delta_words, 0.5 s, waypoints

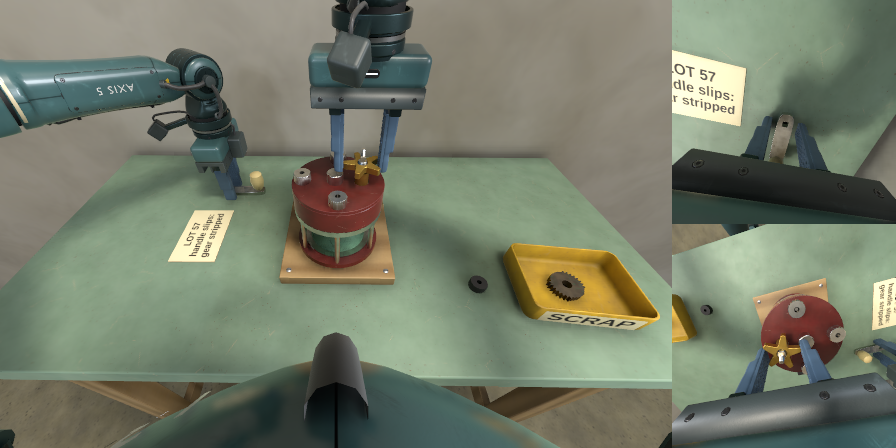R 31 189 296, 0 100 0, -100 0 3, 44. L -208 345 440, 0 100 0, 0 0 100, 34. Base. Head 0 46. Camera 358, 0 72 70, 100 0 0

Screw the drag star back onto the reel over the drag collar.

R right 3 down 1 away 3 cw 67 close 9 L right 0 cw 1 B500500500 E500500
